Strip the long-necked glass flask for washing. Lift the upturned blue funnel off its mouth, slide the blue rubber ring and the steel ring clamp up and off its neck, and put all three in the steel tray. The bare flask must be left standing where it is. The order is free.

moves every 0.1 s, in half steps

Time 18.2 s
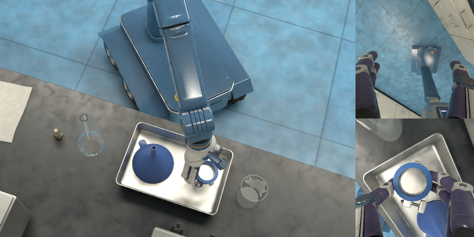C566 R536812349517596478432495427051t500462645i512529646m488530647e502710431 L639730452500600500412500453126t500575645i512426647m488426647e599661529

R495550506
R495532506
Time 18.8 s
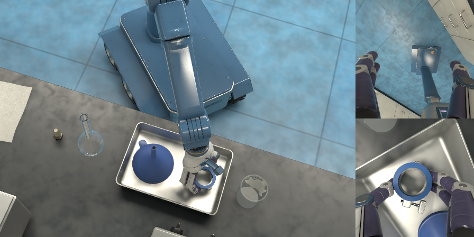C566 R536821349518596477432495427051t500462645i512529646m488530647e503716429 L639729453500600500412500453126t500575645i512426647m488426647e599661529

hold
R494502509t500507499i500495499m500494499
R494502509t500501500i500499500m500499500
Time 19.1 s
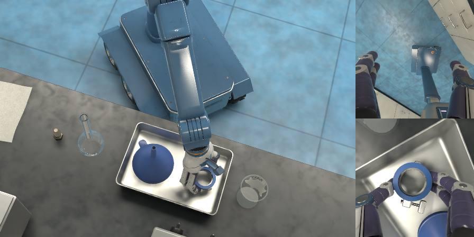C566 R536821349518596477432495427051t500462645i512529646m488530647e503716429 L639729452500600500412500453126t500575645i512426647m488426647e599661529

Rt500498500i500502500m500502500
Rt500496500i500505500m500505500
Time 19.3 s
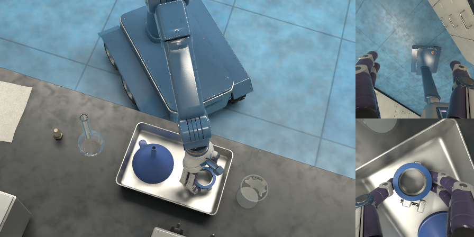C566 R536821349518596477432495427053t500460645i512530647m488531647e503716429 L639729453500600500412500453126t500575645i512426647m488426647e599661529

Rt500490500i500515500m500515500
Rt500487500i500516500m500519500
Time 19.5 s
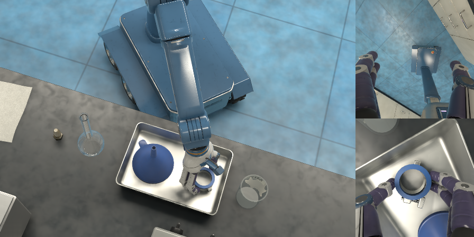C566 R536822349518596477432495427060t500457645i512535647m488535647e503716429 L639729452500600500412500453126t500575645i512426647m488426647e599661529

Rt500487500i500512500m500518499
Rt500490499i500505500m500509499
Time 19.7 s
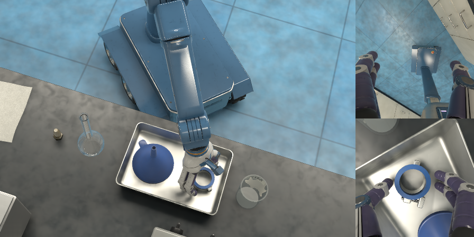C566 R536822349518596477432495427080t500449646i512545647m488548647e503716429 L639729452500600500412500453126t500575645i512426647m488426647e599661529

R495492506m500499500
R496472505
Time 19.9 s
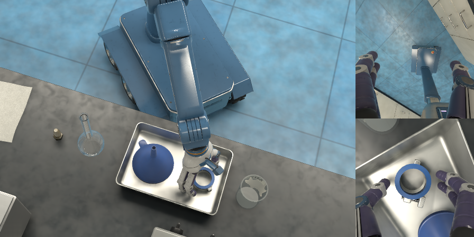C566 R536821350518596477432496427086t500444645i512546647m488550646e503716429 L639729452500600500412500453126t500575645i512426647m488426647e599661529

R496446505t500504501
R495426506t500508501m500498500
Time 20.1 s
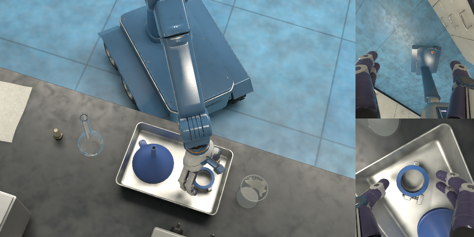C566 R536816349518596477432495427085t500444645i512546647m488547647e502712430 L639730452500600500412500453126t500575645i512426647m488426647e599661529

R493410507t500508501
R495400506m500499500
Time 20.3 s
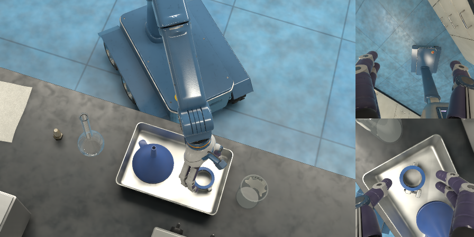C566 R536807349518595476432495427079t500450646i512546647m488547646e501706432 L639729452500600500412500453126t500575645i512426647m488426647e599661529

R496402508t500503500
R496410508
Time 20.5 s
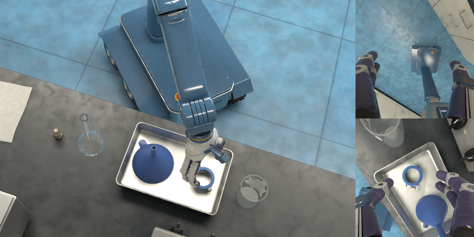C566 R536796349518595477432495427077t500452646i512546647m488546646e499700434 L639729452500600500412500453126t500575645i512426647m488426647e599661529

R495428506
R495446503
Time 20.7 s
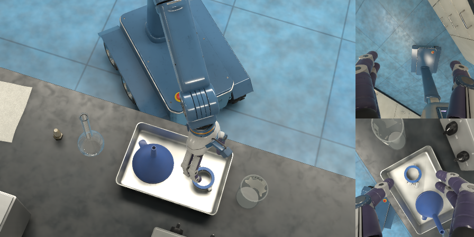C566 R536788350518596477432495427076t500453646i512546647m488546647e498696436 L639729452500600500412500453126t500575645i512426647m488426647e599661529

R495468503
hold
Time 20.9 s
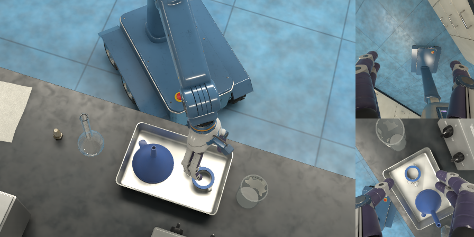C566 R536785350518596477432495427076t500453646i512546647m488546647e498694437 L639729452500600500412500453126t500575645i512426647m488426647e599661529

hold
hold
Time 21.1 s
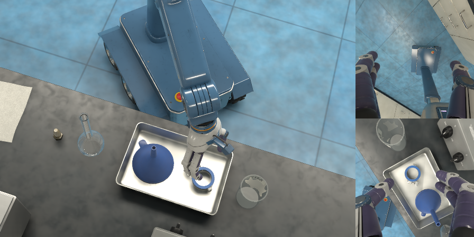C566 R536785349518596477432495427076t500453646i512546647m488546647e498694437 L639729452500600500412500453126t500575645i512426647m488426647e599661529

hold
hold
